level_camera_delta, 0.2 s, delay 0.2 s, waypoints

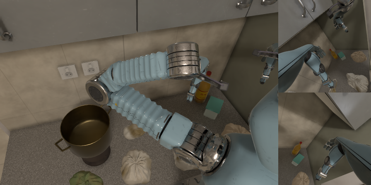R 466 453 533, 0 100 0, 48 0 88, 108, tips 16 23 126, 25 155 127, 7 155 127, -11 156 122, -28 156 103. L 187 439 434, 4 100 -8, -46 -6 -89, 108, tips 16 -23 126, 25 -155 127, 7 -155 127, -11 -156 122, -28 -156 103. Camera 1064, 0 74 67, 100 0 0

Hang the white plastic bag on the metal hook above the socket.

R500500500 L475570565477487492500
